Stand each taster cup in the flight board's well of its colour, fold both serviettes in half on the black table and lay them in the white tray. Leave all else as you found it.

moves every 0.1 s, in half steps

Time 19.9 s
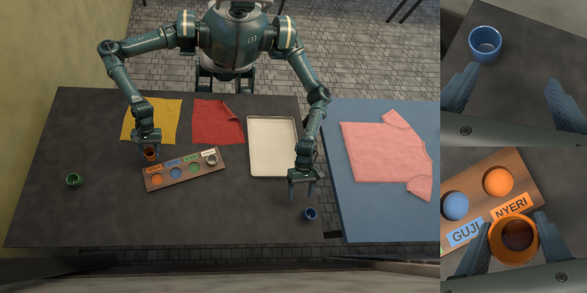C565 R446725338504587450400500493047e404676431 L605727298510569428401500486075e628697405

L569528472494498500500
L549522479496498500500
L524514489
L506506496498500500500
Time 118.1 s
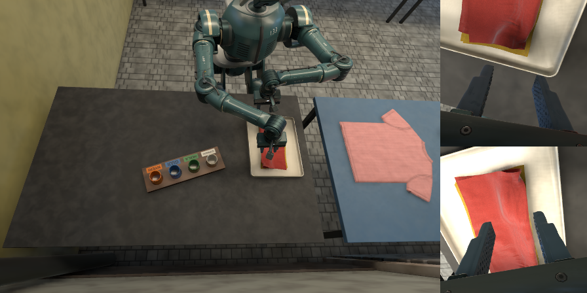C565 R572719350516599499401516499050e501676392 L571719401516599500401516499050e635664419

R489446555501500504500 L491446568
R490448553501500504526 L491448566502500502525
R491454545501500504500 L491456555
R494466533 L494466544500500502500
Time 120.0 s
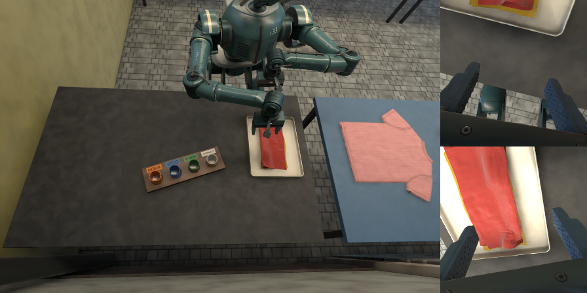C565 R564705363513599500401513499085e491670393 L572710413510599501401510499069e640660422

R422500493 L547558448498500508466
R416500492 L551562445498500508500
R422500493 L553564445500500508468
R434502493 L554564443500500508500
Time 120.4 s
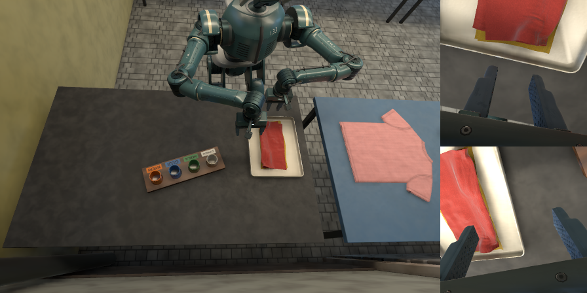C565 R547705361513599500401513499085e477672395 L583724402504600501400504499032e650670426

R452500495 L549562446498500508477
R474500499 L541558457498500508500
L528552469
R500500500 L516546483500500502500e507518505
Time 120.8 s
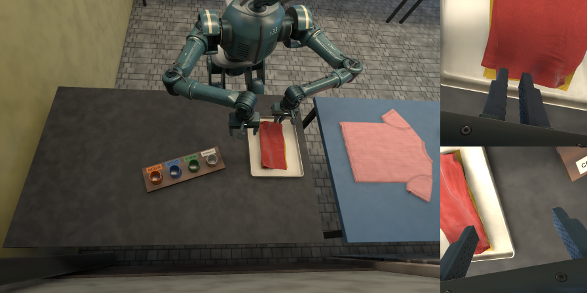C565 R542705361513599500401513499085e471672397 L591736394500600501400500499014e656678430

L508542491e504512503
L503538496
L500534498
L500522500
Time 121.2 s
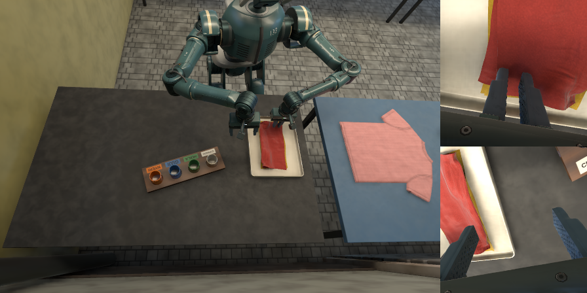C565 R542705361513599500401513499085e472673397 L592744393500600500400500499014e657681430

hold
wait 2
L500500500
L500504500
L500506500
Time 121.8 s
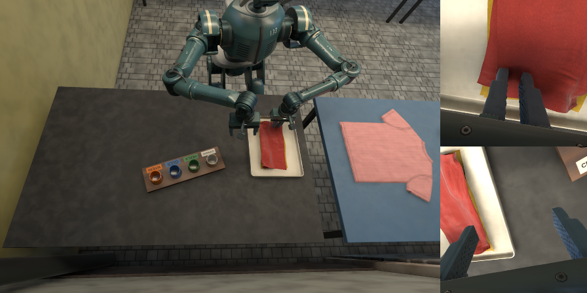C565 R542705361513599500401513499085e472673397 L592744393500600500400500499014e657682430

L500506500500498500500
hold
L498502500
L498502500
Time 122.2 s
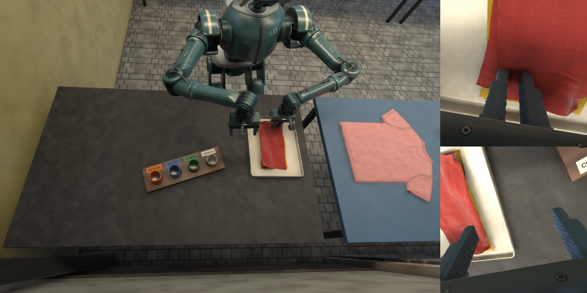C565 R542705361513599500401513499085e472673397 L592745393500600500400500498014e656682430

hold
hold
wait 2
L500502500
hold
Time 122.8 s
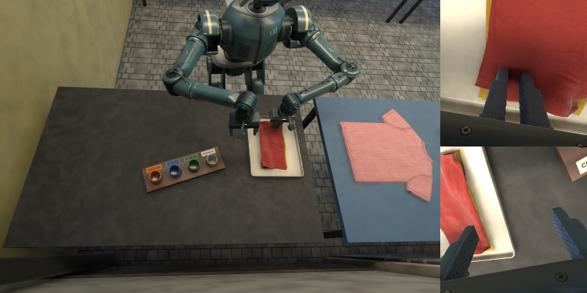C565 R542705361513599500401513499085e472673397 L592746393500600500400500498014e656683430

L500504500
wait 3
L502502500
L511502498
L520502494
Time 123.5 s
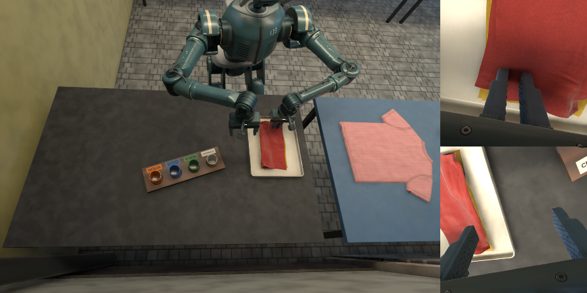C565 R542705361513599500401513499085e472673397 L593746393500600500400500498014e657683430

L524502490
L522502492
L515502495
hold
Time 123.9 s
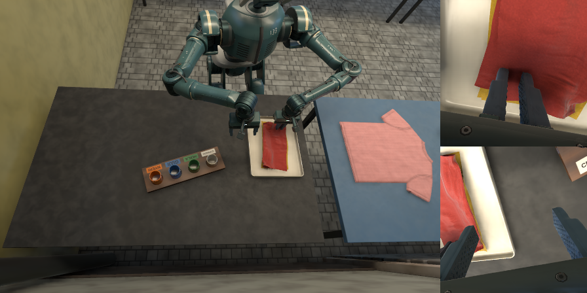C565 R542705361513599500401513499085e472673397 L597746391500600500400500498014e659683432

hold
hold
L500478500
L502454502500500500511
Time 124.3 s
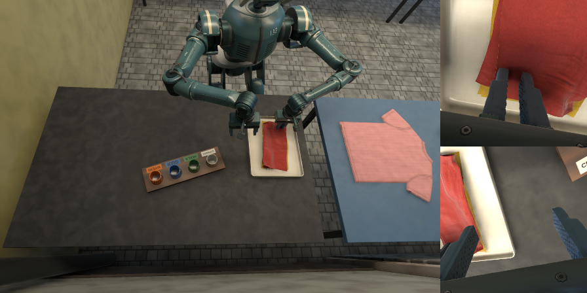C565 R542705361513599500401513499085e472673397 L597743391500600500400500498014e659682432

L501436506
L499432516500500500533
L499428524e512460511
L500428533500500500540
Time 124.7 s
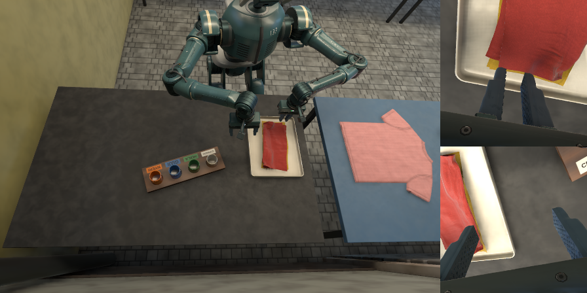C565 R542705361513599500401513499085e472673397 L597728395500600500400500498023e661675433

L501428537500500500540
L501430537500500500540
L500436533500500500540
L499448526502500500538
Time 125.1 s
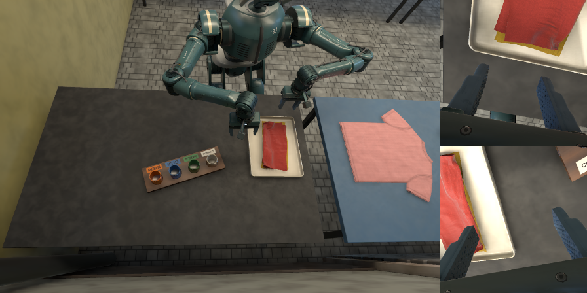C565 R542705361513599500401513499085e472672397 L597714402499600499400499498060e663668436

L501470515
L501490504500500498500
hold
hold
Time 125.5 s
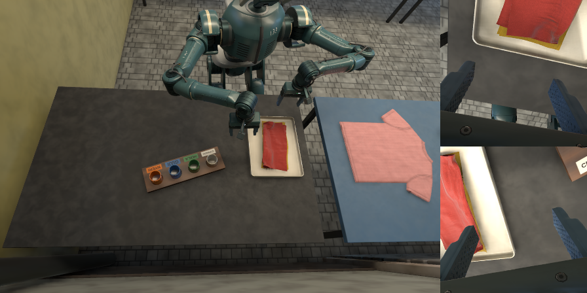C565 R542705361513599500401513499085e472672397 L597711404500600500400500498084e663666437

hold
hold
L491524492500504500496
L481550482500508500489
L473574472502510500500e478528475
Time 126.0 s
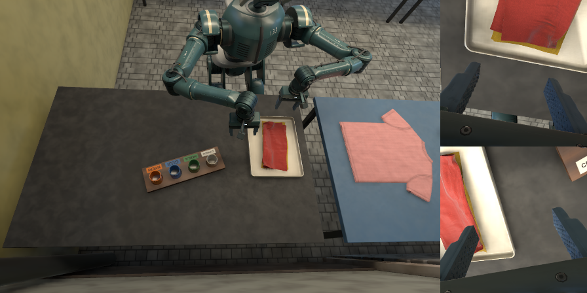C565 R542705361513599500401513499085e472672397 L594718401500600500400500502073e662669435

L468586467500512502495
L470586468500512500500
L475578473500510500500
L483564482
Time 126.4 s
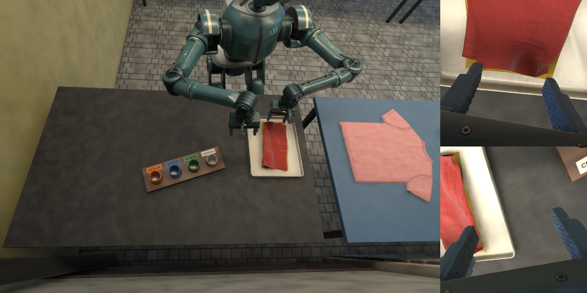C565 R542705361513599500401513499085e472672397 L589736395500600501400500509069e656677429

L491550492
L496542497
L500538498
L500524500
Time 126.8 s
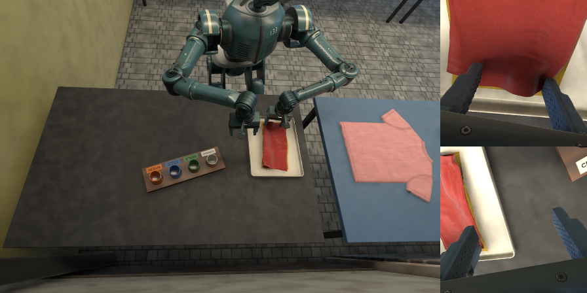C565 R542705361513599500401513499085e472672397 L588745394500600501400500509069e654682428

hold
hold
L500500500500502500500
hold
L500504500
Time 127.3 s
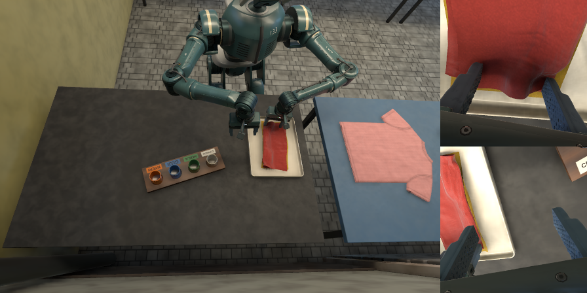C565 R542705361513599500401513499085e472672397 L588745394500600500401500510069e654683428

L500510500
L500510500498500500500
L500508500
L502508500
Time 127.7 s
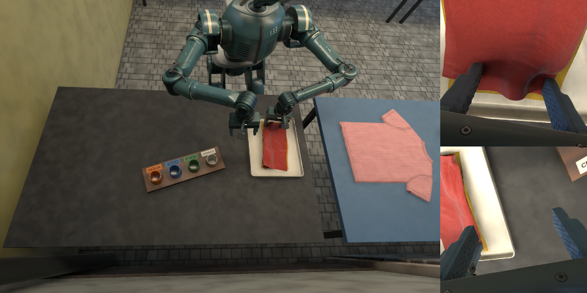C565 R542705361513599500401513499085e472672397 L588746394500600499401500510069e654683428

hold
hold
L500506500502500500505
hold
L500506500500500500500
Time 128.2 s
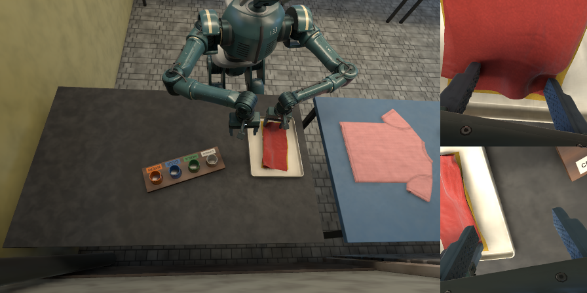C565 R542705361513599500401513499085e472672397 L588746394500600500401500510073e654683428

hold
L502506500500500500505
hold
hold
hold
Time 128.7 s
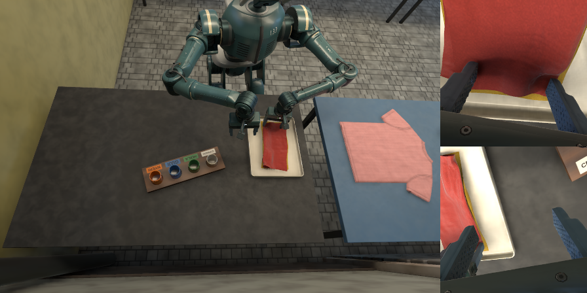C565 R542705361513599500401513499085e472672397 L588746394500600500401500510078e654683428

L502506500500500500506
hold
hold
hold
L500506500500500500506
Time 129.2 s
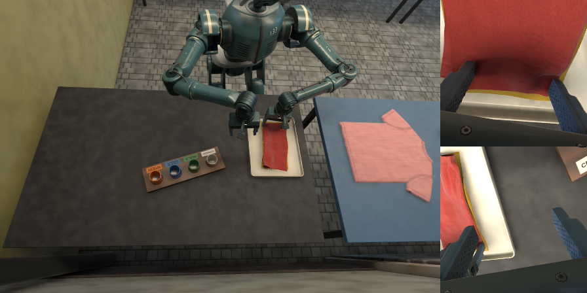C565 R542705361513599500401513499085e472672397 L588746394500600500401500511084e654683428

hold
hold
hold
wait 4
L502484500
